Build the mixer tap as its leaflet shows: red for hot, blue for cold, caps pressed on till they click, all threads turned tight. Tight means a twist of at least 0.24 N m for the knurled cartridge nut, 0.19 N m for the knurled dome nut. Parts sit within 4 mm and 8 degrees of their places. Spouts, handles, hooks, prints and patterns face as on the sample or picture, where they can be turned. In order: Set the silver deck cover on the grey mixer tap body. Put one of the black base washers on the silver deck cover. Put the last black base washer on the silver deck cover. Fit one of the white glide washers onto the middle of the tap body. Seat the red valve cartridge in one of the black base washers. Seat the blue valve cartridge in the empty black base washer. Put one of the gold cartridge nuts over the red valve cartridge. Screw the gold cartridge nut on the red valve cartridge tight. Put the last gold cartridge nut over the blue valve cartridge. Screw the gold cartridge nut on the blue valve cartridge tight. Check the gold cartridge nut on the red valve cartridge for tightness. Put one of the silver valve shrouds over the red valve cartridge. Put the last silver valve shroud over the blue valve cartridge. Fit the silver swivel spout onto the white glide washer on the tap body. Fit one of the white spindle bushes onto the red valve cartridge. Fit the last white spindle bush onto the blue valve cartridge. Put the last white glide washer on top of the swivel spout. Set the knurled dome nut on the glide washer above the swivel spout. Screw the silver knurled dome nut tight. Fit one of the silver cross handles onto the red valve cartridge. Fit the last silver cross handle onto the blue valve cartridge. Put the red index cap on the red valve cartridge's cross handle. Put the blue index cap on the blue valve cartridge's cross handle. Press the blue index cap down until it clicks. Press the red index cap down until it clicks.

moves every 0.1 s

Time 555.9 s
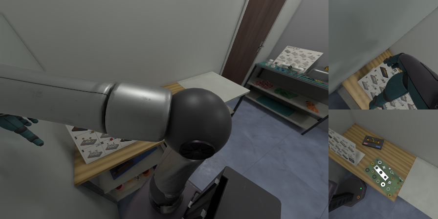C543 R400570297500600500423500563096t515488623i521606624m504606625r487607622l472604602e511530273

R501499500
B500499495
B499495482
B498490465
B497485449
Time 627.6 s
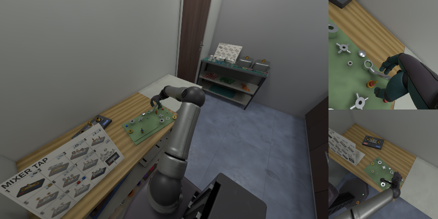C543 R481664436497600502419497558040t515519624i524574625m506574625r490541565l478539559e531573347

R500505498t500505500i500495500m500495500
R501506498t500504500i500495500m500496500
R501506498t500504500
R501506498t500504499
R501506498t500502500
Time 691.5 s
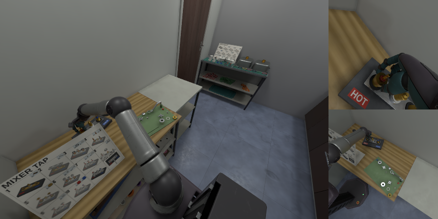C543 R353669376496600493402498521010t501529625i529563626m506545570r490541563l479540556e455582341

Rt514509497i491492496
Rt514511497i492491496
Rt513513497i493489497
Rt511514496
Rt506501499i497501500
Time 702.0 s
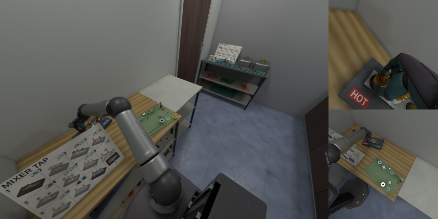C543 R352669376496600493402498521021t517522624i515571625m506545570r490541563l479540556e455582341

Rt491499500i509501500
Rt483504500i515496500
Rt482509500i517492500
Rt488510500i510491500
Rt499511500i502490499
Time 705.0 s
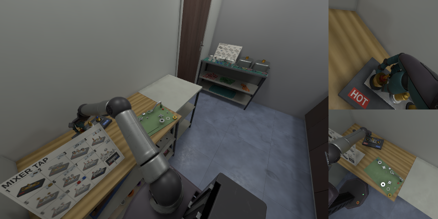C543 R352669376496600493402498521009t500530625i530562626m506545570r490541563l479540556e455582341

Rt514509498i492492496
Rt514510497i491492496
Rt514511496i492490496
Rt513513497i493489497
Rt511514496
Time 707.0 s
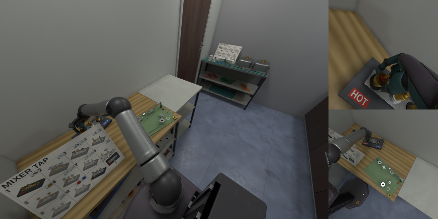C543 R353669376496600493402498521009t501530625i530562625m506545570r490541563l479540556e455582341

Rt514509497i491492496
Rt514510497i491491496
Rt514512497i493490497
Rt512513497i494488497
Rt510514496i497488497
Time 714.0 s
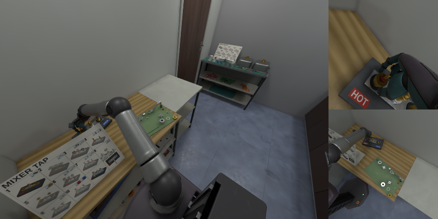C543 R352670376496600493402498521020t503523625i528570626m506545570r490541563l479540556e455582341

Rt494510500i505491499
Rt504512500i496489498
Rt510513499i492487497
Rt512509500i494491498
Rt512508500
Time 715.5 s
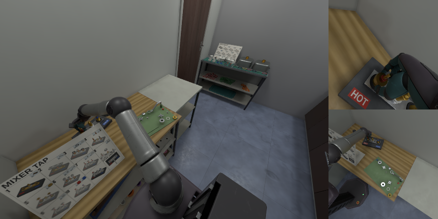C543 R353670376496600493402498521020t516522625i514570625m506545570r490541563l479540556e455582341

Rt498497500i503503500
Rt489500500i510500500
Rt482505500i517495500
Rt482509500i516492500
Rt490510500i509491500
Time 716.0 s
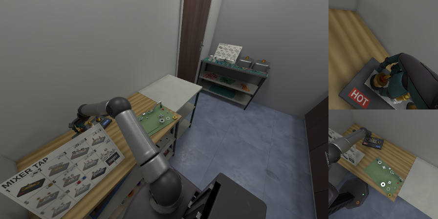C543 R353670376496600493402498521018t499524625i531568626m506545570r490541563l479540556e455582341

Rt501511500i500490499
Rt509513499i494488497
Rt510513499i492488496
Rt511508500i493491497
Rt512507500i494492497
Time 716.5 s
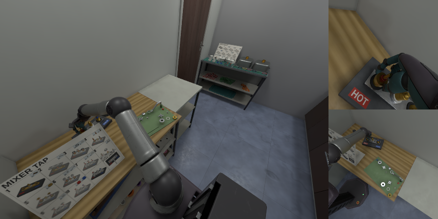C543 R353670376496600493402498521006t498532625i531561625m506545570r490541563l479540556e455582341

Rt513507499i493492497
Rt513508498i492492496
Rt514509497i491492496
Rt515510497i492491496
Rt514512497i493490497
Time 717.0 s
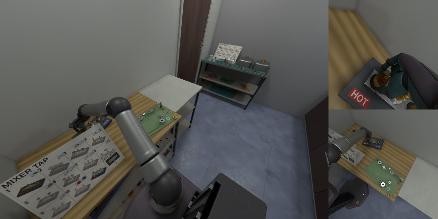C543 R353670376496600493402498521016t507525625i522567625m506545570r490541563l479540556e455582341

Rt512513497i494489497
Ri497488497
Rt505499500i497502500
Rt505496499i499505500
Rt503496500i500505500
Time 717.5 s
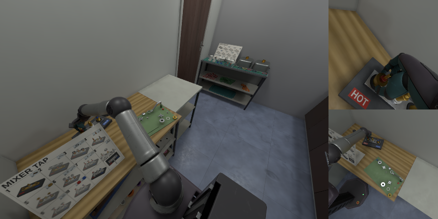C543 R352670376496600493402498521019t514523625i515569625m506545570r490541563l479540556e455582341

Rt494498500i507502500
Rt484503500i514497500
Rt481508500i517493500
Rt487510500i512491500
Rt497511499i504491499
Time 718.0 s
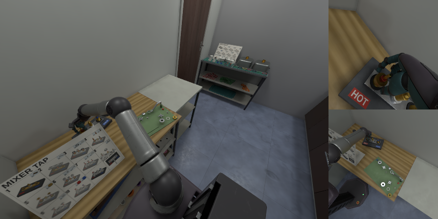C543 R353670376496600493402498521015t497526625i533566626m506545570r490541563l479540556e455582341

Rt506513499i496489498
Rt510513499i493487497
Rt511508500i493491498
Rt511507500
Rt512507500i493492497
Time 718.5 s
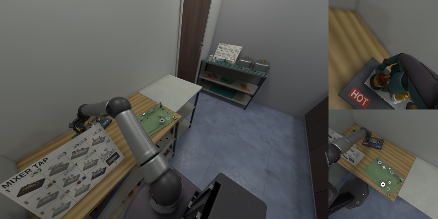C543 R353670376496600493402498521007t499531625i531561626m506545570r490541563l479540556e455582341

Rt513508498i492492496
Rt515508498i491493496
Rt516508497i491492496
Rt517510498i492491497
Rt517511498i493490497
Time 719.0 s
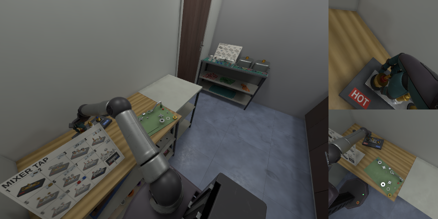C543 R352670376496600493402498520014t502527623i521566625m506545570r490541563l479540556e455583342

Rt517512498
Rt512511498i498490497
Rt510504499i498497499
Rt511496500i498504500
Rt510495501i498505500
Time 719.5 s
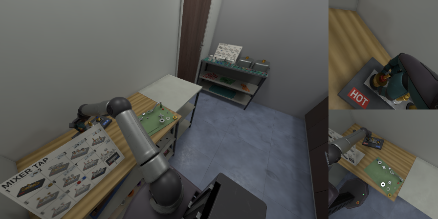C543 R353670376496600493402498520017t508524624i516568625m506545570r490541563l479540556e455582342

hold
Rt500498500i500502500
R501500500i501501500
hold
Rm500500501
Rt499500500m500499504r500500502l500500502
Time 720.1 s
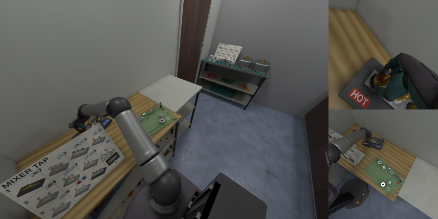C543 R353670376496600493402498521024t516520624i515573625m506545571r490541563l479540557e455582341

Rr500499503l500499503
R501498499t500497500i500503500m500499503
R501490499t500497500
R502480500
R506462501
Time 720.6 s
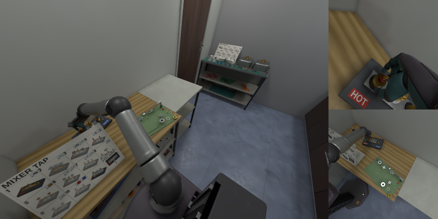C543 R353667376496600493402498521028t515517624i515576625m506544574r490540566l479539559e455581341

R513450503500502500500
R531454508500504500500
R549466513500507500500
R564480517500509500500
R571488518500510500500
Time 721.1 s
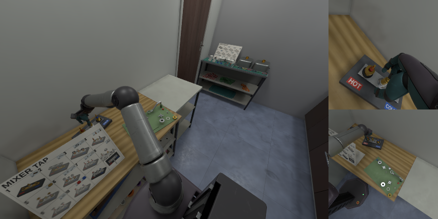C543 R367653380496600494404497528028t515517624i515576625m506544574r490540566l479539559e466568339

R574493519499510500500
R574496519499510500500
R574497519499510500500
R574498519500509500500
R574500519500509499500
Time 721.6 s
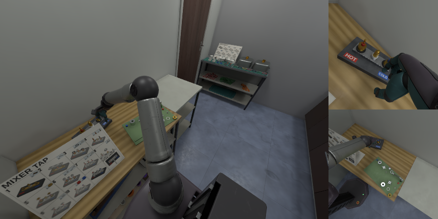C543 R396651388494600494409497541028t515517624i515576625m506544574r490540566l479539559e485557338

R574501519500510499500
R574502519500510500500
R574502518500510500500
R574503518500510500500
R573503518500510500500
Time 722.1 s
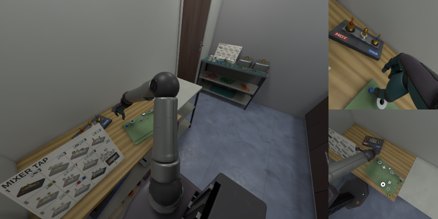C543 R424652396494600495415497553028t515517624i515576625m506544574r490540566l479539559e503552336

R573504519499510500500
R573504519500510500500
R573505519500510499500
R573506518500510500500
R573507518500510500500
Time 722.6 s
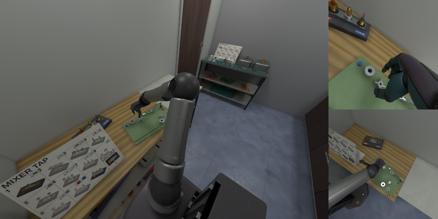C543 R447653401493600496422497563028t515517624i515576625m506544574r490540566l479539559e517550332

R573507518500510500500
R573508518500509500500
R573509518500509500500
R573510519500510500500
R573510519500510500500
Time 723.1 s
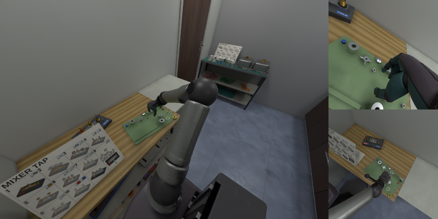C543 R478657410492600497432497573028t515517624i515576625m506544574r490540566l479539559e531554329

R572512518500510499500
R572514518500510499500
R571516518500510499500
R571518518500510500500
R569523517500510500500
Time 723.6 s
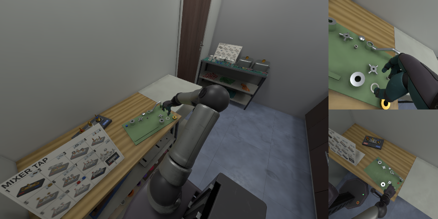C543 R506663418492600497442498582028t515517624i515576625m506544574r490540566l479539559e543560329

R564528516500509500500
R550529512500507500500
R532526507500505500500
R517518503
hold
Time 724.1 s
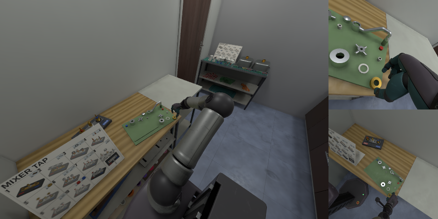C543 R522673422491600497449498586028t515517624i515576625m506544574r490540566l479539559e551569331

hold
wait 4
R498499499
hold
hold
hold
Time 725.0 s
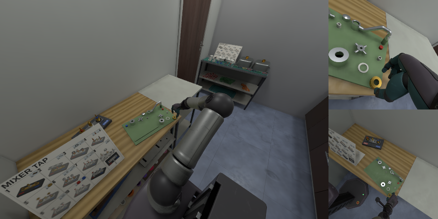C543 R522673422492600498449498586028t515517624i515576625m506544574r490540566l479539559e551570331

hold
R499503498
R499508498
R500516498500500499500
R500521498
R500521499
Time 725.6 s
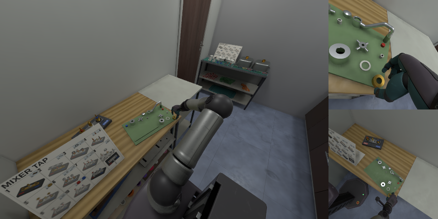C543 R522678422492600497449498586028t515517624i515576625m506544574r490540566l479539559e552572332

R500517499
hold
R500505499
hold
hold
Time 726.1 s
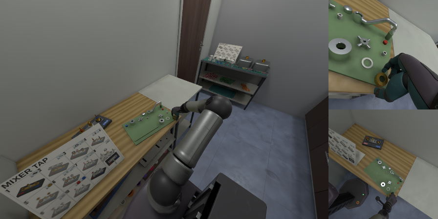C543 R522682422493600498449498586028t515517624i515576625m506544574r490540566l479539559e553575334

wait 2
Rt500506500i500495500
hold
Rt500505500i500495500
Rt500504500i500495500
Rt500504500i500495500
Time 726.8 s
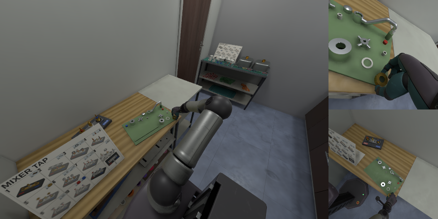C543 R522682422493600498449498586018t515523625i515570626m506544574r490540566l479539559e553575334

Rt500499500i500499500
Rt500505499i500494499m500500499
Rt500511497i501489497m500500497r500500497l500500498
Rt501515496i502486496l501500497
Rm500500497r500500497
R500496500t501515497i501486497m500500497r500500497l501501497
R500490499t501514497i501486497m500500497
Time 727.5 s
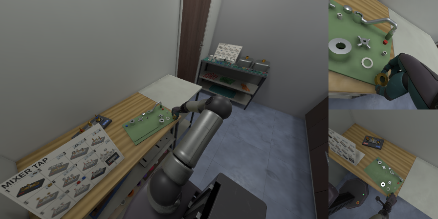C543 R522682422493600498449498586016t515525624i515569625m507544570r490540561l479540555e553575334

R500483499m500500497r500500497l500500498
R500478499i502485496m500500497r500500497l500500498
R500476499
R500477499m500500497r499501498l500501498
R499482499
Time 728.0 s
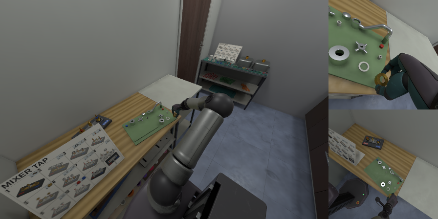C543 R522674422493600498449498586016t515525624i515569625m507544565r490541558l479541552e551570332

hold
R499494499m500501498r500501499l500501499
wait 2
Rr500502499
hold
R497496499
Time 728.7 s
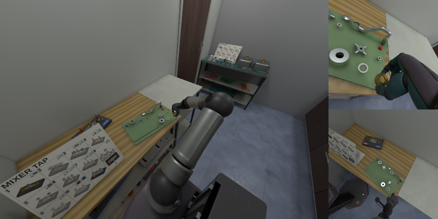C543 R522672422493600498449498586017t515525624i515569625m507545563r490543556l478542551e550568331

R492489499
R479482497
R460476496
R444474494500499500500
R433476493
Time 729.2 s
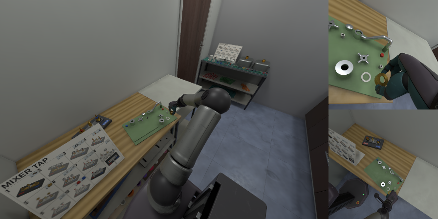C543 R512666421493600498449498586017t515525624i515569625m507545563r490543556l478542551e544562330

R428480492500499500500
R426483492500499500500
R425485492500498500500
R425486492
R424487492
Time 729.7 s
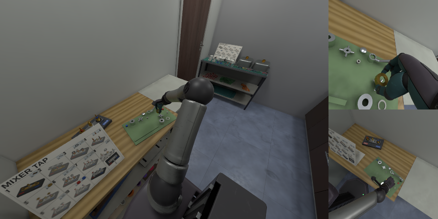C543 R484659418493600497448499585017t515525624i515569625m507545563r490543556l478542551e527554332

R424489492501499500500
R424490492501499500500
R425490492501498500500
R425490492
R425491492500498500500
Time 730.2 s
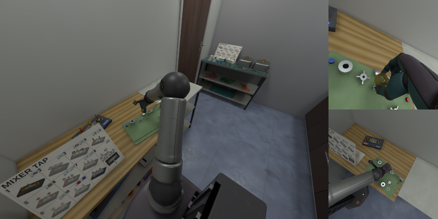C543 R457656416493600498446498584017t515525624i515569625m507545563r490543556l478542551e507550333

R425491492
R424492492
R424493491500499500500
R424494492501499500500
R425494492501498500500
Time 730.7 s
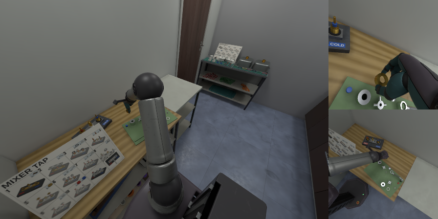C543 R428654414493600497445499584017t515525624i515569625m507545563r490543556l478542551e487552333

R425495492t500514497
R425496492
R424496492500499500500
R424497492500498500500
R424498492
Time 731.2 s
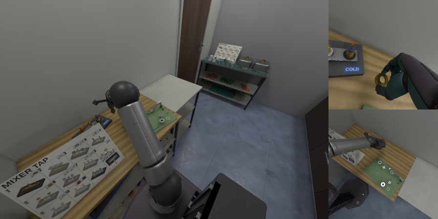C543 R398652412493600497443499582017t514525624i515568625m507545563r490543556l478542551e466559330

R425500492
R425502492501499500500
R433504492
R447506494501499501500
R466506496
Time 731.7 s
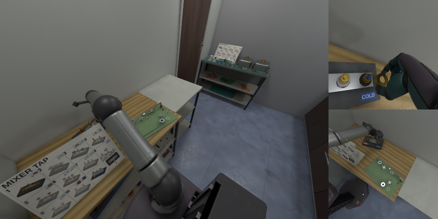C543 R370654409494600497442499581017t514525624i515568625m507545563r490543556l478542551e449572329

R483504498
hold
hold
hold
hold
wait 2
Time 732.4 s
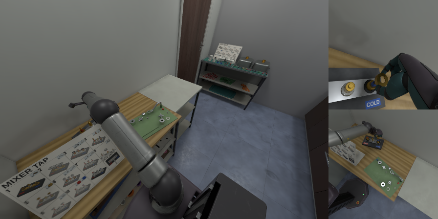C543 R366655409493600497442498581017t514525624i515568625m507545563r490543556l478542551e447576329

R503500500
hold
R503499500
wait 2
R501502499
R500505499499500499500
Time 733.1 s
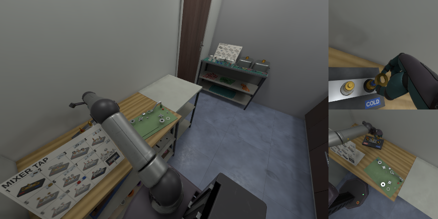C543 R366655409493600497442498581017t514525624i515568625m507545563r490543556l478542551e447575329

R500512499
R500517499
R501521500
R501522500
R501519500
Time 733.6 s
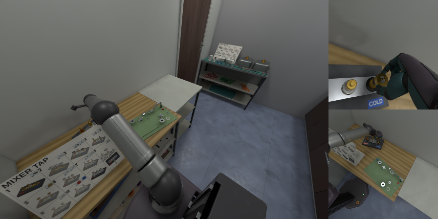C543 R366661409494600497442499581017t514525624i515568625m507545563r490543556l478542551e446579330

R501514499
R501507499
hold
hold
hold
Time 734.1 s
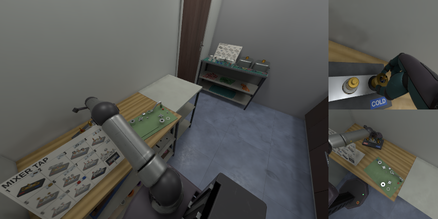C543 R366665408494600497442499581017t514525624i515568625m507545563r490543556l478542551e445580331

hold
R501500500
R501501500501500501500
R500503499
R500505499
R501506499
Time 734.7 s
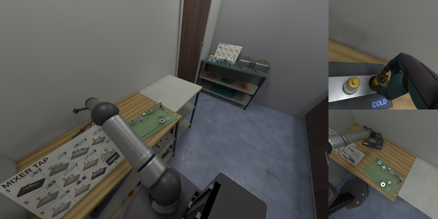C543 R365667408493600497442498581017t514525624i515568625m507545563r490543556l478542551e445580331

R501507500
R501506500
R501504500
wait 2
Rt501509498i501491498m500500501r500500501l500500501
Rt500498500i500502500m500500502
